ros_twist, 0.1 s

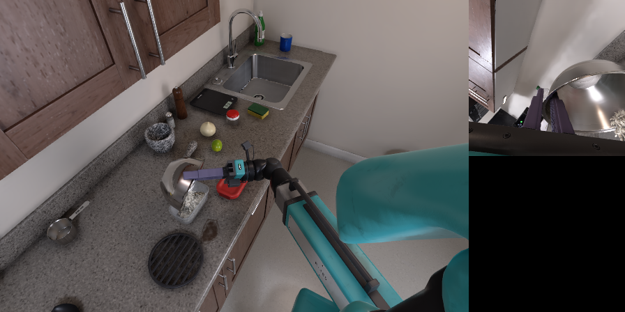R 251 632 240, -62 78 11, 29 35 -89, 14. Camera -113 264 875, 59 33 -74, 47 -88 -2

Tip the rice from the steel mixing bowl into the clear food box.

twist: {linear: {x: 0.003, y: -0.006, z: -0.002}, angular: {x: 0.05, y: 0.03, z: -0.01}}
gripper: {position: 0.000}
